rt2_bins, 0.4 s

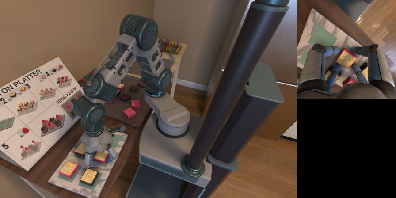R 293 239 35, 0 0 -100, 8 100 0, 61, tips 0 -40 157, 40 0 157, 0 40 157, -40 0 157. Base. Camera 19 500 645, 24 -72 -66, -93 -36 5

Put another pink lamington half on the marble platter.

0 132 118 147 128 128 126 156 128 128 128 128 128 128 128 128 128 128 128 128 128 128 128
